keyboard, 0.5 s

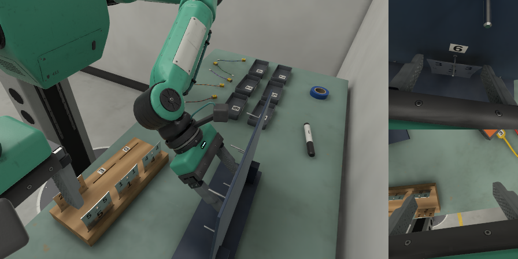R -159 254 104, 0 100 0, -45 0 -89, 110. L 80 412 288, 64 71 -29, -42 0 -91, 84. Camera 514, 2 67 74, 100 -3 0

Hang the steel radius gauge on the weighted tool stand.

L> a28 r17 w14 z26
